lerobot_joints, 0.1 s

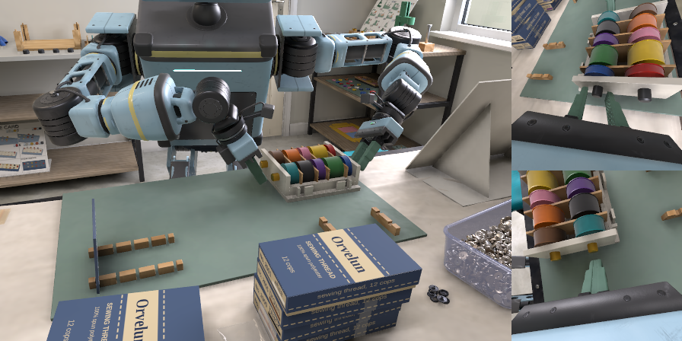R joints 113 11 -78 97 -90 73 -22, 454 112 48, -12 48 -87, 97 25 0, 0. L joints 112 108 -92 133 119 -35 98, 392 349 45, 46 -61 -65, -88 -23 -42, 32. Torso joints 265. Base. Camera 1252 15 454, -89 10 -44, 10 100 2
{"right_j1.pos": 113.4, "right_j2.pos": 11.0, "right_j3.pos": -77.9, "right_j4.pos": 96.5, "right_j5.pos": -90.5, "right_j6.pos": 72.7, "right_j7.pos": -21.6, "right_grip.pos": 0, "left_j1.pos": 112.1, "left_j2.pos": 108.0, "left_j3.pos": -92.4, "left_j4.pos": 133.1, "left_j5.pos": 119.0, "left_j6.pos": -35.0, "left_j7.pos": 97.9, "left_grip.pos": 30, "t1.pos": 265.2, "forward.pos": 0.0, "left.pos": 0.0, "turn_left.pos": 0.0}

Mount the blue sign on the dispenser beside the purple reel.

{"right_j1.pos": 113.3, "right_j2.pos": 11.6, "right_j3.pos": -77.8, "right_j4.pos": 97.0, "right_j5.pos": -90.3, "right_j6.pos": 72.8, "right_j7.pos": -21.7, "right_grip.pos": 0, "left_j1.pos": 113.1, "left_j2.pos": 108.6, "left_j3.pos": -92.5, "left_j4.pos": 133.3, "left_j5.pos": 119.1, "left_j6.pos": -36.0, "left_j7.pos": 98.1, "left_grip.pos": 30, "t1.pos": 265.3, "forward.pos": 0.0, "left.pos": -0.2, "turn_left.pos": 0.0}
